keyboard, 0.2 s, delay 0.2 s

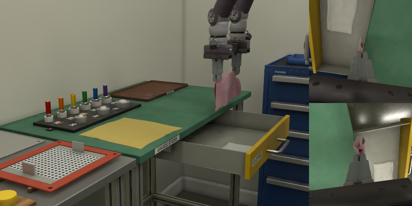R 334 275 1711, 0 100 0, 86 0 -50, 3. L 232 277 1538, 1 100 0, -87 0 50, 2. Base. Camera 1262, 0 23 97, 100 1 0

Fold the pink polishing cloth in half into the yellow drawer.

R> x3 L> x1
